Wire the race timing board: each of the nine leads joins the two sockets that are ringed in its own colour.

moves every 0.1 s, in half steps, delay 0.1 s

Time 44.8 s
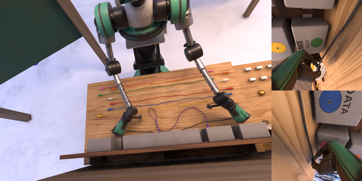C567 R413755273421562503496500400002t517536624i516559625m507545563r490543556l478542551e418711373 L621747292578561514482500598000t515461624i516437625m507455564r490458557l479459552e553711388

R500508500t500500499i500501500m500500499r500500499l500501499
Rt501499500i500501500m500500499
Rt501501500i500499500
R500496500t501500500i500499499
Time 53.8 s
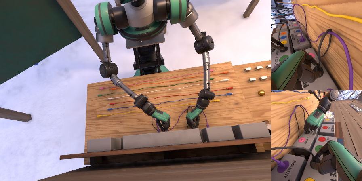C567 R500718270508566425600495506002t515535625i516559626m507545564r490543556l478541551e415699363 L548749276521556420598483514001t514462624i516438624m507455563r490457556l478458551e570708397

Rt501512496i502487495m500500499r499500500 L501500494
Rt501514495i502486495r500500499l500500499 Lt502492498r500500501
Rt501516494i502484494 Lt501490497i501508498
Rt502518494i503483494 Lt501489497i501510498r500499500
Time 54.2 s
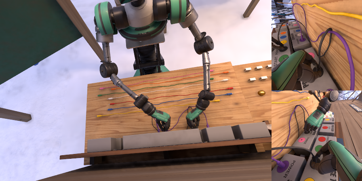C567 R500718270508566425600495506002t515535624i516559626m507545563r490543557l478541551e416699363 L548749275521556420598483514001t514462624i516438624m507455563r490458556l478458551e570708396

Rt502519493i503482493 Lt501487496i502512497
Rt502522491i504478490 Lt501485495i502515496
R500500493500502500500t502523491i504477490 Lt501484494i502515495m500500499
R499502490t502522492i503478491
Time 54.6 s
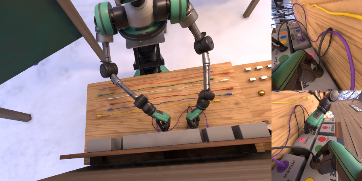C567 R500718270508566425600495506001t515536624i516559626m507545563r490543556l478541551e416699363 L548749275521556420598483514000t515461625i516438625m507455563r490457556l478458551e570708396

R500502488t502521492
R500502488t503522491i500477490
L500500496
hold
